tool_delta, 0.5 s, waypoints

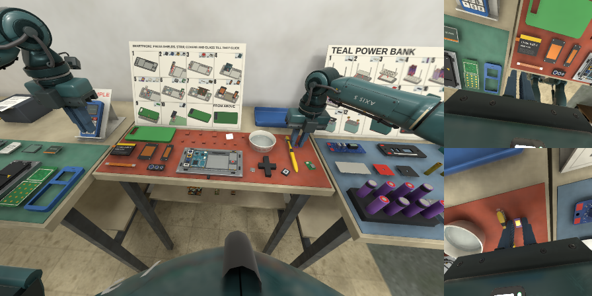R 255 372 426, 0 100 0, 100 0 -9, 17. L -353 254 354, 0 100 -1, 100 0 -8, 8. Base. Camera 386, 0 68 73, 100 0 0

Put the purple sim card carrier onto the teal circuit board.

R500500500500500500493 L500500500500500500501 B500500500
